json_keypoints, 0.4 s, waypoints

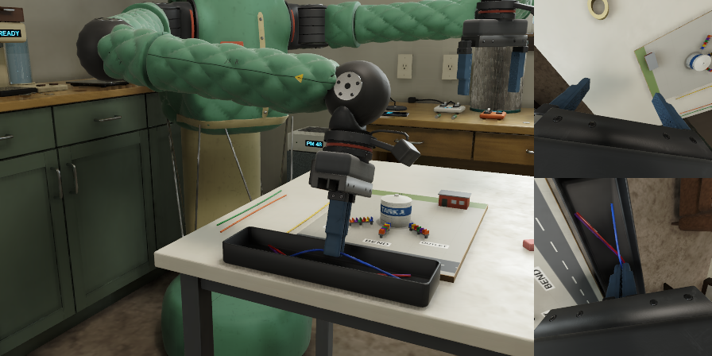R 1048 -195 781, 21 -26 -94, 59 -74 33, 2. L 857 233 959, 0 0 -100, 0 -100 0, 110. Camera 1622 -516 1048, -90 35 -25, 37 93 -1
{"right": {"points": [1023.6, -164.2, 894.2, 1041.8, -187.0, 777.4, 1054.6, -202.9, 784.4]}, "left": {"points": [856.9, 232.9, 1079.5, 856.7, 168.0, 959.4, 856.7, 298.0, 959.5]}}

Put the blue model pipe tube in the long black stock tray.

{"right": {"points": [1044.5, -174.6, 883.0, 1043.9, -173.7, 762.4, 1058.4, -191.7, 764.5]}, "left": {"points": [856.5, 232.0, 1079.9, 856.4, 167.3, 959.8, 856.4, 297.3, 960.1]}}
